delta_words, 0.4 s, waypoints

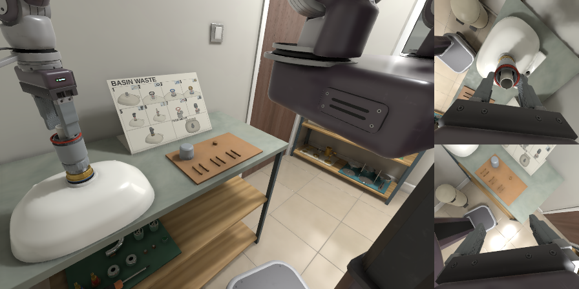R 340 40 687, -42 90 10, -9 -15 98, 94. L -328 205 397, -1 100 0, -91 -1 42, 52. Camera 458, 3 50 86, 100 -6 0

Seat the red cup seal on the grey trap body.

R right 0 L down 13 tipaway 0
